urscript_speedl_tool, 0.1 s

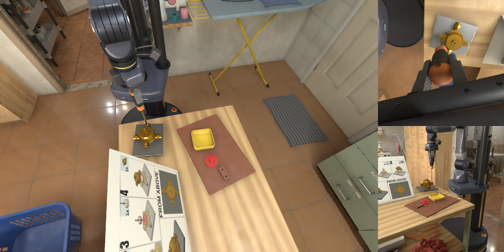R -170 418 381, -2 100 0, 58 1 -81, 31. Base. Camera 1507, 0 84 54, 100 0 0

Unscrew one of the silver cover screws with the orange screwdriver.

speedl(in_tool([0.001, 0.000, 0.004, 0.04, 0.02, 2.02]), a=5)
rq_move(205)
set_base([0.000, 0.000, 0.00])
